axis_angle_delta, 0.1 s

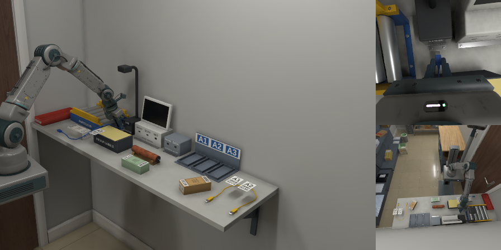R 676 89 63, 39 3 -92, 10 -100 0, 15. Base. Camera -458 -1614 913, 64 67 -38, 73 -68 5

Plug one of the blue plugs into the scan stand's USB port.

position: 0.2 0.1 0.0; rotation: -0.34 -0.94 0.02 0.8; gripper: 0.0
